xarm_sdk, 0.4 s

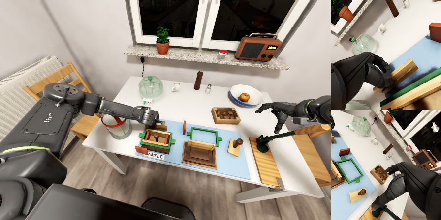R 490 -313 314, 0 0 -100, 94 34 0, 81, tips 13 -11 103, 20 89 104, 5 90 105, -8 34 55, -18 33 50. L 539 169 90, 0 0 -100, -100 -7 0, 24, tips 12 -21 105, 20 -58 106, 5 -58 106, -8 -34 56, -18 -33 50. Base. Camera 130 16 691, 65 15 -75, 22 -98 0
right.set_servo_cartesian([489.8, -313.0, 313.8, -180.0, 0.2, 110.0])
right.set_gripper_position(850)
right.move_thumb(12.7, -10.6, 103.2)
right.move_index(19.9, 88.9, 104.3)
right.move_middle(5.3, 89.6, 105.3)
right.move_ring(-8.2, 33.7, 55.4)
right.move_little(-18.3, 32.9, 50.3)
left.set_servo_cartesian([539.2, 168.7, 90.1, -180.0, -0.1, -85.8])
left.set_gripper_position(253)
left.move_thumb(12.5, -21.1, 104.8)
left.move_index(20.1, -57.8, 105.7)
left.move_middle(5.0, -57.6, 105.6)
left.move_ring(-8.4, -33.5, 55.9)
left.move_little(-17.6, -32.5, 49.8)
base.move(0.0, 0.0, 0.0)

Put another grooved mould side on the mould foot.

right.move_thumb(12.5, -10.3, 103.3)
right.move_ring(-8.0, 33.6, 56.0)
right.move_little(-18.1, 32.9, 50.2)
left.set_servo_cartesian([538.8, 168.3, 70.2, -179.9, -0.1, -85.6])
left.set_gripper_position(258)
left.move_thumb(12.6, -21.0, 104.8)
left.move_middle(4.6, -57.3, 105.4)
left.move_ring(-8.5, -33.6, 56.3)
left.move_little(-18.0, -32.0, 50.5)
base.move(0.0, -0.2, 0.0)
